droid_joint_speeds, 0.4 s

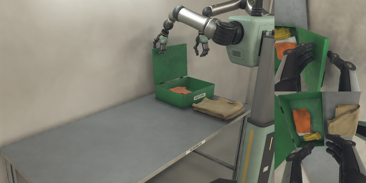R joints 119 16 -114 99 -69 25 -18, 520 -51 397, 0 1 -100, -98 -17 0, 30, tips 0 -25 145, 23 24 147, 0 23 147, -23 24 147. L joints 107 9 -120 53 -63 7 -31, 795 153 394, 44 8 -90, 88 17 44, 36, tips 0 27 145, 23 -27 146, 0 -27 146, -23 -26 146. Torso joints 905. Base. Camera -945 1437 814, 80 -50 -34, -53 -85 2

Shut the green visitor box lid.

[0.00, 0.00, 0.00, 0.00, 0.00, 0.00, 0.00, 0.76, 0.000, 0.000, 0.000, 0.000, 0.000, 0.000, 0.000, 0.000, 0.000, 0.000, 0.000, 0.000, 0.00, -0.01, -0.01, -0.01, 0.01, 0.01, 0.01, 0.78, 0.000, 0.003, 0.002, 0.000, 0.001, 0.000, 0.000, 0.002, 0.000, 0.000, 0.000, 0.000, -0.001, 0.000, 0.000, 0.000]
